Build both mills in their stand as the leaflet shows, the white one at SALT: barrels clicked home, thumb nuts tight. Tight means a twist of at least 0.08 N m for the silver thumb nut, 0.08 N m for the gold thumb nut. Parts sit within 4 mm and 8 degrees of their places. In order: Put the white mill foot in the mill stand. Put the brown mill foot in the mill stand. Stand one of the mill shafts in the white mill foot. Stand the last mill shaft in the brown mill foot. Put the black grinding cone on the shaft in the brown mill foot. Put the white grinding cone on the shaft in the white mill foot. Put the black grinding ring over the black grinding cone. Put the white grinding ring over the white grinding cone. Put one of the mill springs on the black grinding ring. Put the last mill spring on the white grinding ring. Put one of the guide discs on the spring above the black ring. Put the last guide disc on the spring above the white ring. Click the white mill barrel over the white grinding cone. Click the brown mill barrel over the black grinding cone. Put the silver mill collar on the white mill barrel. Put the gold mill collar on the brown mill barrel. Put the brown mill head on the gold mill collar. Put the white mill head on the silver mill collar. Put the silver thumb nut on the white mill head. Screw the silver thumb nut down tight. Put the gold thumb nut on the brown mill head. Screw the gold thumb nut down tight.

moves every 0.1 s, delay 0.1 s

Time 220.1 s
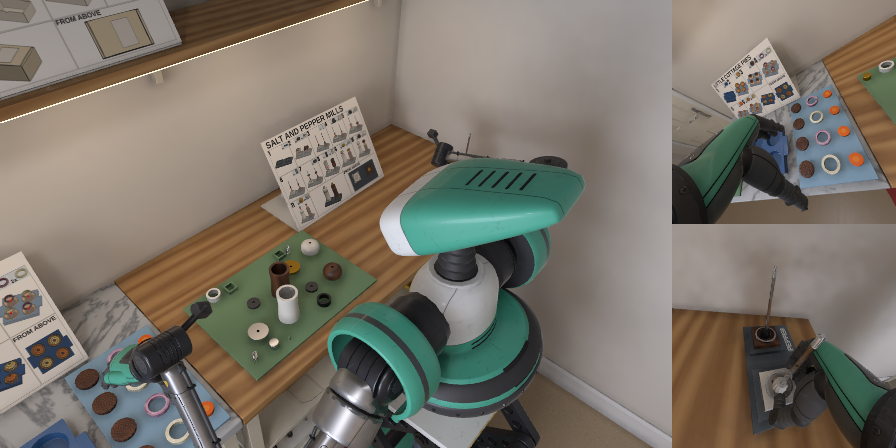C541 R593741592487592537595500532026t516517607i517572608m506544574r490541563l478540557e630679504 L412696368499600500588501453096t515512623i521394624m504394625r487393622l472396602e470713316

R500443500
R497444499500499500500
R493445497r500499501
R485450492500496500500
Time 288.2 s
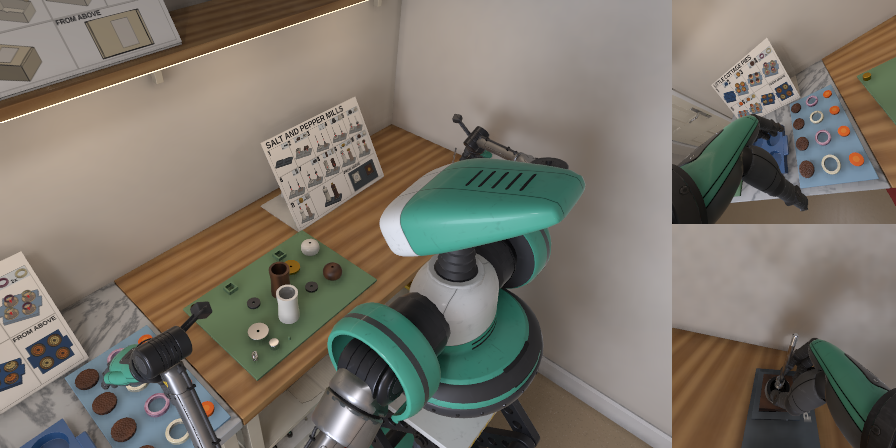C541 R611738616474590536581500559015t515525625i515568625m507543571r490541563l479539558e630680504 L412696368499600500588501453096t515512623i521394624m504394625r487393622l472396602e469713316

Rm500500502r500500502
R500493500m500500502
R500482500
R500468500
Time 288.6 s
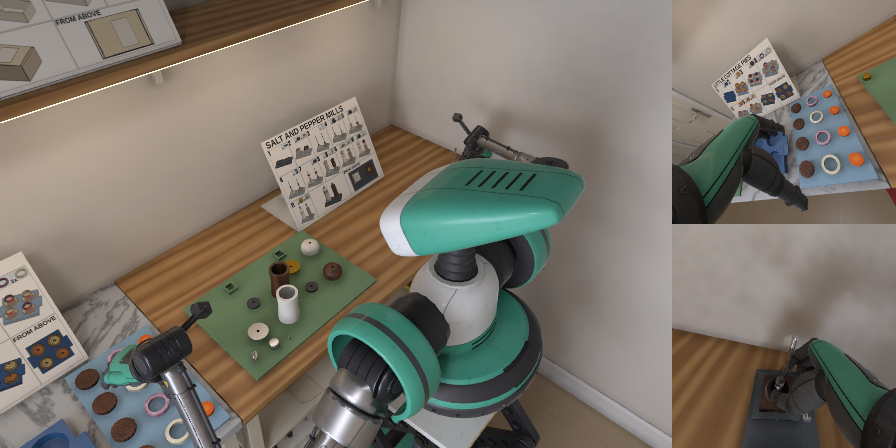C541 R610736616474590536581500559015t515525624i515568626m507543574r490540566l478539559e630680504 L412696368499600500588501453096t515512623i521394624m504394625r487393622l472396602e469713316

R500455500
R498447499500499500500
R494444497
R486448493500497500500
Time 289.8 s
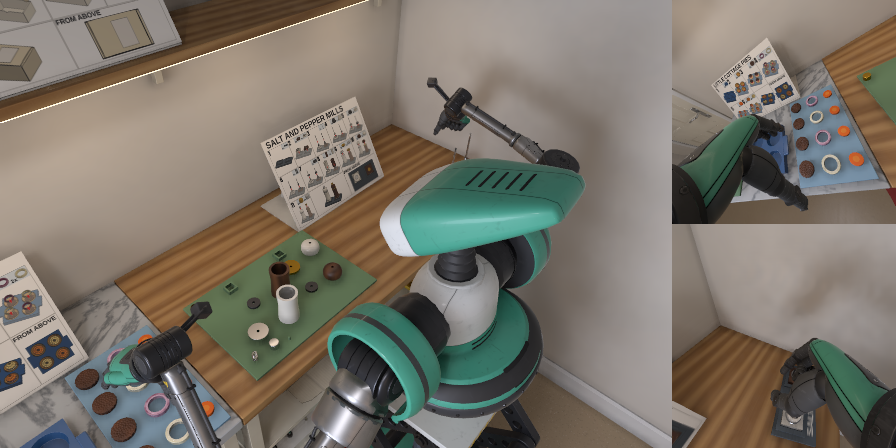C541 R577699599467590530566499576015t515525624i515568626m507543574r490540566l478539559e632675502 L412696368499600500588501453096t515512623i521394624m504394625r487393622l472396602e469713316

R450503476500490501500
R450504476500490500500
R450504476500490500500e483510511
R450504476499491500500e481511511
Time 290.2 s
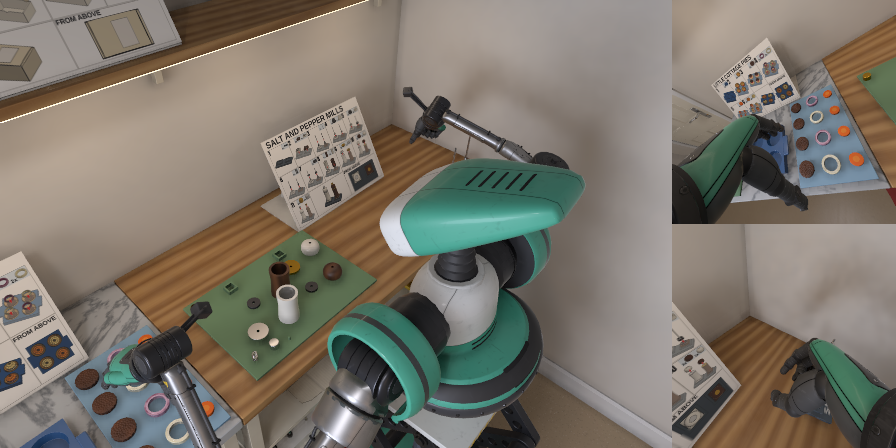C541 R556700589463590524554499584015t515525624i515568626m507543574r490540566l478539559e628678505 L412696368499600500588501453096t515512623i521394624m504394625r487393622l472396602e469713316

R450503476499491500500e479511511
R449503476500490500500
R450503475500489501500
R451505473500489501500
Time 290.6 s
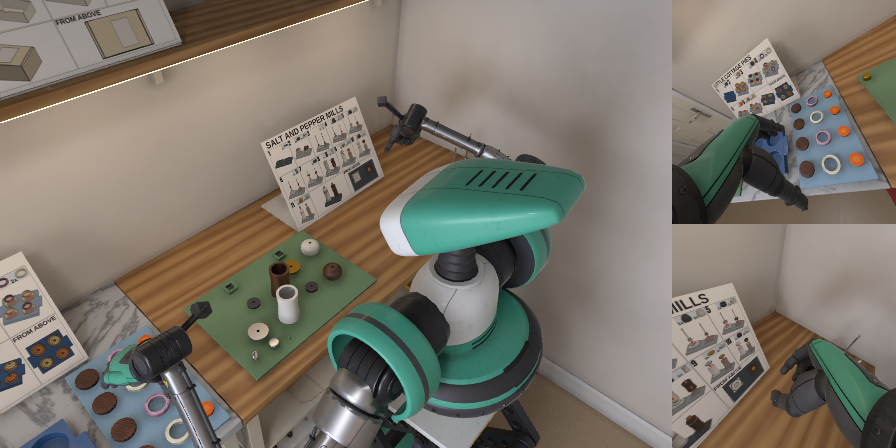C541 R535702578460590519542500591015t515525624i515568626m507543574r490540566l478539559e619683510 L412696368499600500588501453096t515512623i521394624m504394625r487393622l472396602e470713316

R453504472500489500500
R454504469500488500500
R456504468500488500500
R457505465499487500500e479506505
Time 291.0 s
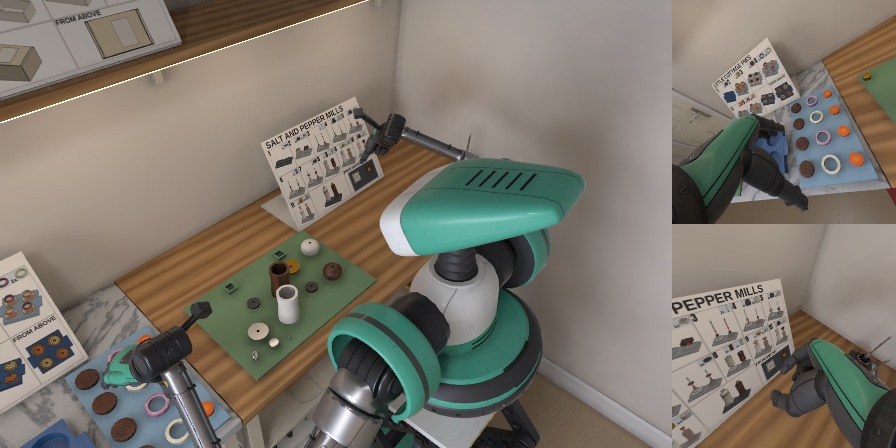C541 R515704566457590512526500596015t515525624i515568626m507543574r490540566l478539559e608688513 L412696368499600500588501453096t515512623i521394624m504394625r487393622l472396602e470713316

R459505463500486500500
R461505461500486500500
R463506459500485501500
R466506458499484501500
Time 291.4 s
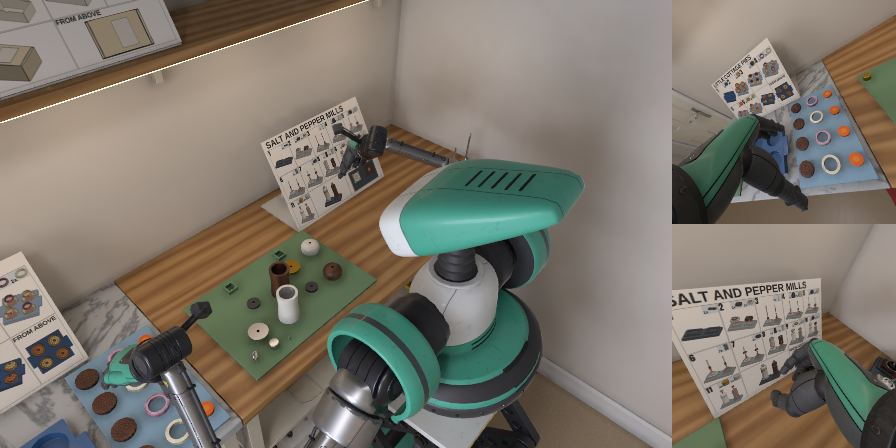C541 R500706552457590505509500600015t515525624i515568626m507543574r490540566l478539559e599691515 L412696368499600500588501453096t515512623i521394624m504394625r487393622l472396602e469713316

R468507456499484500500
R470507454500483500500e483505500
R472507453500483500500e484505499
R475506452500483500500e485506499
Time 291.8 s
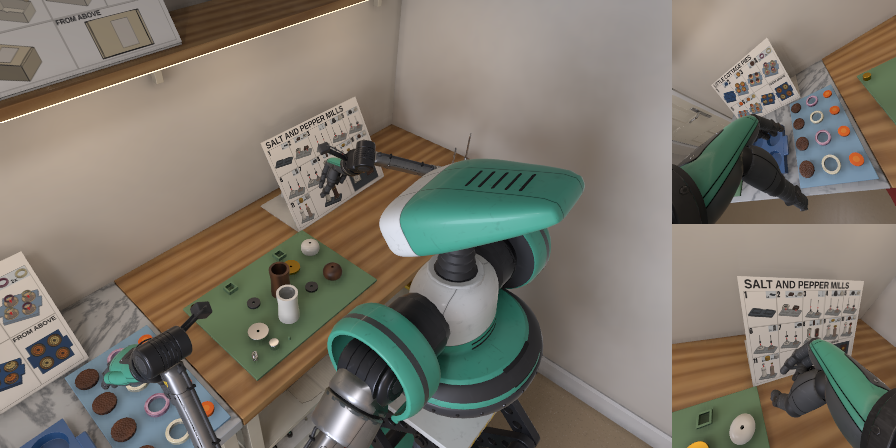C541 R485709530457590493483500599015t515525624i515568626m507543574r490540566l478539559e591695515 L412696368499600500588501453096t515512623i521394624m504394625r487393622l472396602e469713316

R477507451499482500500e485507498
R479507450499482501500e485507498
R480507449500482501500
R481508448500482500500
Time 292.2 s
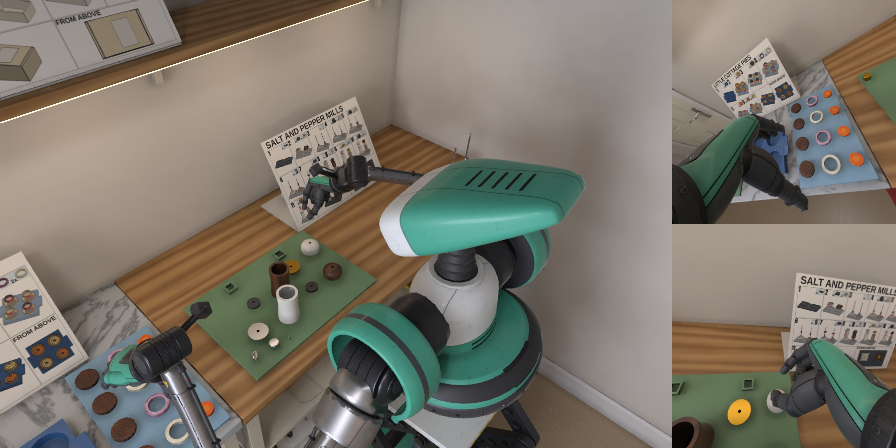C541 R475712509460590482459500591015t515525624i515568626m507543574r490540566l478539559e585697514 L412696368499600500588501453096t515512623i521394624m504394625r487393622l472396602e469713316

R481507449500481500500
R481507449500482500500
R481507449499482500500e477505494
R481507448499482500500
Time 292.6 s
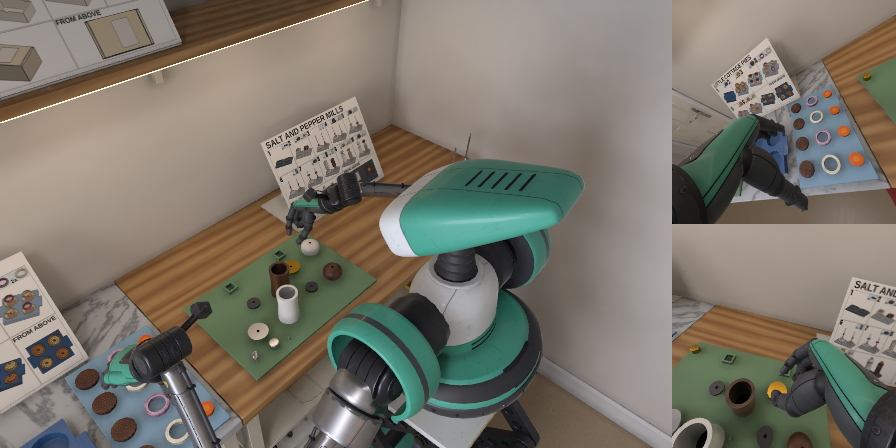C541 R467715487466590472436500577015t515525624i515568626m507543574r490540566l478539559e576701512 L412696368499600500588501453096t515512623i521394624m504394625r487393622l472396602e469713316

R481507448500482501500
R481508448500482501500
R481507449500482500500
R481507449499482500500e471502486
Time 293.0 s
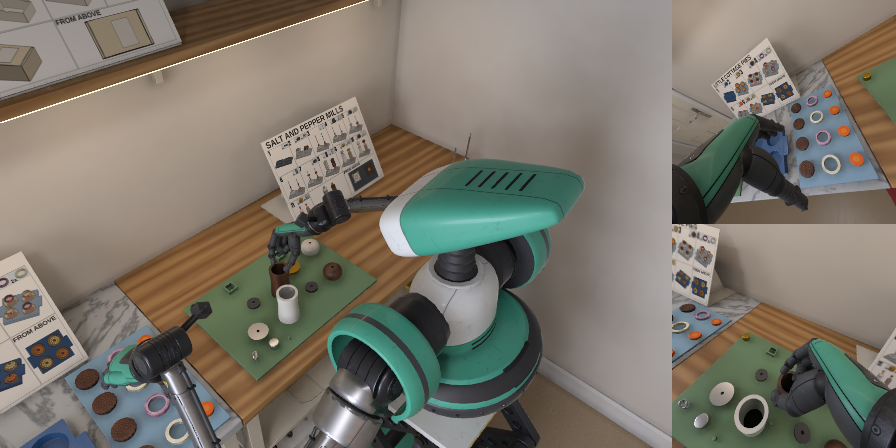C541 R460719464475590464418500557015t515525624i515568626m507543574r490540566l478539559e565704508 L412696368499600500588501453096t515512623i521394624m504394625r487393622l472396602e469713316

R481508448499482500500
R482512449500483500500
R483518451500485501500
R485526455500488501500
